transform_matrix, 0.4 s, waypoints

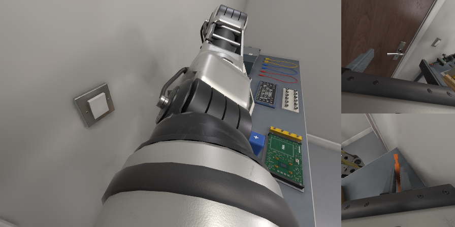R 178 -522 49, 50 57 -64, 75 -66 0, 11. L 291 266 268, 61 -79 -7, -77 -61 18, 110. Base. Head -78 40. Camera 58 -83 512, 16 -75 -64, -98 -21 0
right matrix: 0.422 0.754 0.504 0.178 0.488 -0.657 0.575 -0.522 0.764 0.003 -0.645 0.049; gripper: 0.011
left matrix: 0.187 -0.767 0.614 0.291 0.059 -0.615 -0.787 0.266 0.981 0.183 -0.070 0.268; gripper: 0.110
base: 0.000 0.000 0.000
head: -1.362 0.698

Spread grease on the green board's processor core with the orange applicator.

right matrix: 0.387 0.846 0.367 0.144 0.531 -0.530 0.661 -0.542 0.754 -0.061 -0.654 0.138; gripper: 0.000
left matrix: 0.187 -0.767 0.613 0.291 0.059 -0.615 -0.787 0.266 0.981 0.183 -0.070 0.268
